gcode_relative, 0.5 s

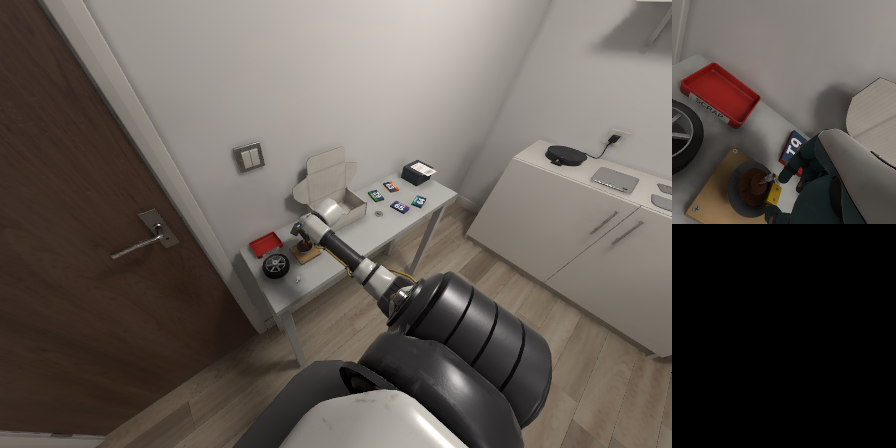R 495 -420 69, 0 0 -100, 98 -20 0, 14, tips 15 26 123, 16 67 124, 7 43 73, -10 41 65, -21 39 59. Base. Head -48 45. Camera 50 -66 708, 47 -53 -71, -75 -67 1

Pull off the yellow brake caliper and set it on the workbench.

G91 G1 X0.2 Y-0.4 Z-8.4 A0.0 B0.0 C0.0 S21.8
M100 (thumb) -0.9 -5.8 2.4
M100 (index) -1.1 8.4 2.6
M100 (middle) -0.2 -0.1 1.8
M100 (ring) 0.1 0.1 0.9
M100 (little) 0.0 0.1 1.0
